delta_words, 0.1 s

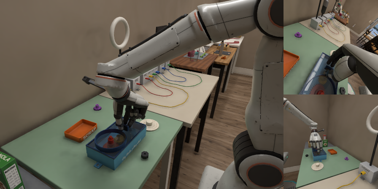R -54 446 644, -10 99 3, 52 2 86, 22, tips 21 45 177, 33 88 179, 9 87 178, -14 59 85, -31 57 77. Camera 527, 2 43 90, 100 -4 0

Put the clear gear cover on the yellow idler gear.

R right 0 open 1t500500500i500500500m500500500r500499506l501499505
